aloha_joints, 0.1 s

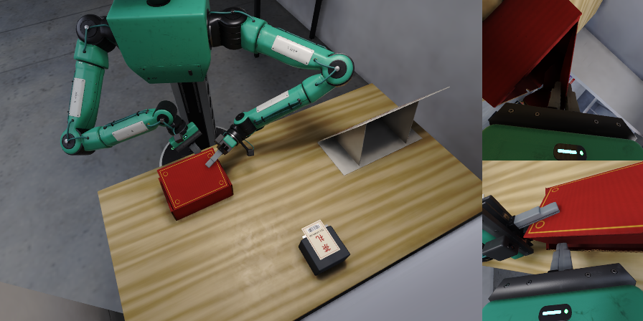R joints 51 17 -76 123 39 -82 64, 418 104 899, 28 47 -84, 54 -80 -27, 0. L joints 84 60 -132 133 126 41 60, 472 140 915, 70 -68 -24, 49 20 85, 8. Torso joints 640. Base. Camera 1037 275 1777, -56 -1 -83, 2 100 -3
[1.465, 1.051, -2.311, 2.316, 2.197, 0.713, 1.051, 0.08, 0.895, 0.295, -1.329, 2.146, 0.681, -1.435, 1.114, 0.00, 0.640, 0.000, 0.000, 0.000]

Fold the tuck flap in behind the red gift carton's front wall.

[1.408, 1.049, -2.291, 2.311, 2.130, 0.739, 1.013, 0.00, 0.889, 0.302, -1.336, 2.135, 0.662, -1.411, 1.101, 0.00, 0.639, 0.000, 0.000, 0.000]
